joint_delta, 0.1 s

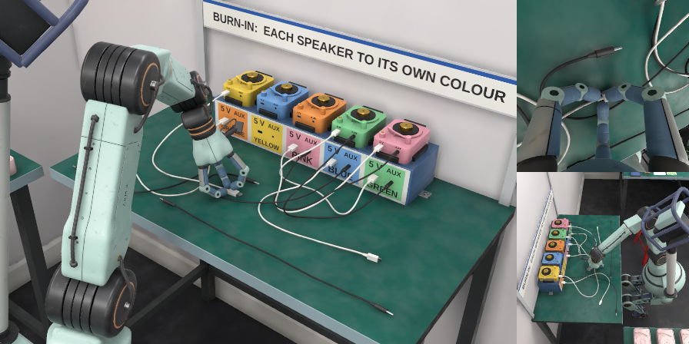R joints -23 2 110 -32 60 169, 433 64 4, 13 -35 -93, -64 -75 19, 12, tips 0 -13 133, 11 6 132, -13 8 133. Torso joints 11. Base. Camera -481 -704 828, 67 50 -54, 60 -80 1

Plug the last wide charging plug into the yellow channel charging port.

R501503501499496502488t500505497i493496496m508495495
